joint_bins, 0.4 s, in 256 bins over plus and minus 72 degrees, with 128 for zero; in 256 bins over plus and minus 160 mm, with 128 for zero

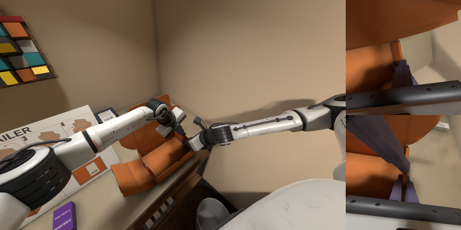R joints 87 73 -119 126 28 -42 69, 477 -273 848, 62 15 -77, 24 -97 0, 9. L joints 79 -14 -87 56 -98 56 -98, 492 -263 905, 12 -52 -85, 19 -82 53, 0. Torso joints 368. Base. Camera 147 -37 1349, 71 -35 -62, -44 -90 0

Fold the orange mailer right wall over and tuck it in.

128 128 128 128 128 128 128 28 126 128 127 127 127 126 127 0 127 128 128 128
